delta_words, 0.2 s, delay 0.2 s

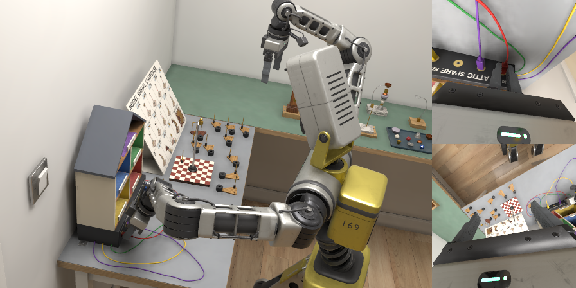R 259 669 1494, 0 100 0, -40 0 -92, 110. L -136 1102 1161, -41 91 7, -16 0 -99, 12. Base. Camera 1142, 7 54 84, 99 -12 0

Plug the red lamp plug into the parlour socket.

R right 1 L right 1 up 1 away 1 tipaway 0 open 16 B500500500
